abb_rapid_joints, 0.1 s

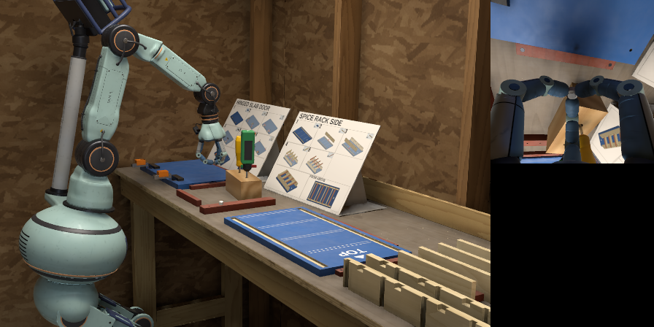R joints 1 -3 119 -1 46 17, 380 -7 86, 12 -1 -99, 95 -30 12, 10, tips 0 -14 132, 11 6 131, -11 6 131. Torso joints 162. Base. Camera -621 -2127 548, 46 87 -19, 88 -47 0
MoveAbsJ [0.6,-3.1,119.0,-0.9,46.3,17.4], vmax, fine, tool0;
g_MoveTo 10.2;
Set_thumb [0.0,-13.7,131.7];
Set_index [11.2,6.0,131.4];
Set_middle [-11.0,6.4,131.2];
Set_torso [161.7];
Set_base [0.0,0.0,0.0];

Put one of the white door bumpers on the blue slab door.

MoveAbsJ [-2.4,5.0,108.0,-0.7,52.6,17.2], vmax, fine, tool0;
g_MoveTo 0.0;
Set_thumb [0.0,-11.5,130.2];
Set_index [7.3,3.3,128.6];
Set_middle [-8.0,4.7,129.3];
Set_base [0.0,0.1,0.0];
